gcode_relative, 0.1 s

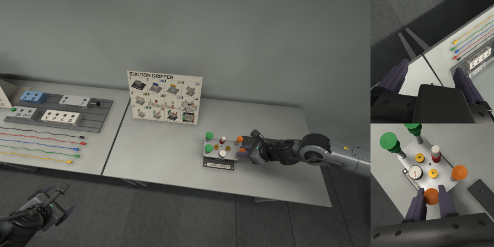R 387 -323 173, 38 32 -87, 64 -77 0, 27. L 348 423 243, 41 24 -88, 73 49 47, 94. Base. Camera 224 -15 850, 47 -11 -87, -22 -98 0

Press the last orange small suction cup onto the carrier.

T1 G91 G1 X0.0 Y0.4 Z-0.4 A0.0 B0.0 C0.0 S25.2
